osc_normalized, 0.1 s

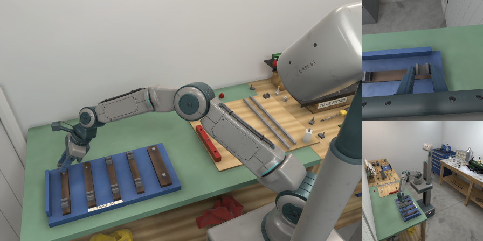R 567 575 78, 5 62 -78, 100 -7 0, 29. Camera -251 472 846, 72 -30 -63, -40 -92 -1

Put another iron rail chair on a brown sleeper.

[0.004, 0.000, -0.001, 0.000, 0.000, 0.000, 0.99]
